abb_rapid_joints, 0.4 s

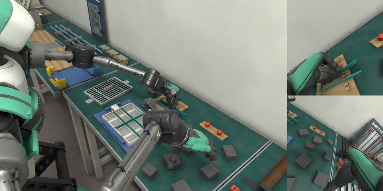R joints 91 84 -80 122 66 -63 42, 497 -316 142, 0 0 -100, 100 1 0, 96, tips 15 -12 123, 21 106 124, 4 106 125, -13 107 122, -28 104 102. L joints 81 17 -83 74 33 -76 80, 656 47 27, 7 2 -100, -95 -31 -7, 1, tips 15 -40 125, 24 -56 126, 6 -55 126, -10 -40 66, -22 -39 60. Torso joints 214. Base. Camera 215 -658 670, 32 75 -58, 92 -40 -2
T_ROB_R: MoveAbsJ [91.0,84.1,-80.0,121.7,66.5,-63.2,42.3], vmax, fine, tool0;
T_ROB_R: g_MoveTo 96.0;
T_ROB_R: Set_thumb [14.9,-12.0,123.1];
T_ROB_R: Set_index [21.1,105.6,124.2];
T_ROB_R: Set_middle [3.9,106.3,125.3];
T_ROB_R: Set_ring [-12.5,106.7,121.6];
T_ROB_R: Set_little [-28.2,104.4,102.2];
T_ROB_L: MoveAbsJ [81.4,17.3,-83.5,73.5,32.8,-76.3,80.5], vmax, fine, tool0;
T_ROB_L: g_MoveTo 0.7;
T_ROB_L: Set_thumb [15.0,-39.7,125.5];
T_ROB_L: Set_index [24.2,-55.6,125.8];
T_ROB_L: Set_middle [6.1,-55.1,126.0];
T_ROB_L: Set_ring [-10.0,-40.1,66.2];
T_ROB_L: Set_little [-21.6,-39.1,60.0];
Set_torso [213.8];
Set_base [0.0,0.0,0.0];

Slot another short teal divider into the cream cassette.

T_ROB_L: MoveAbsJ [81.6,17.4,-83.3,73.8,33.0,-76.8,80.3], vmax, fine, tool0;
T_ROB_L: g_MoveTo 0.5;
T_ROB_L: Set_thumb [15.9,-49.4,121.6];
T_ROB_L: Set_index [23.2,-53.1,124.9];
T_ROB_L: Set_middle [6.2,-52.1,123.7];
T_ROB_L: Set_ring [-10.0,-40.2,63.2];
T_ROB_L: Set_little [-20.6,-39.1,57.0];
Set_base [0.0,-0.1,0.0];
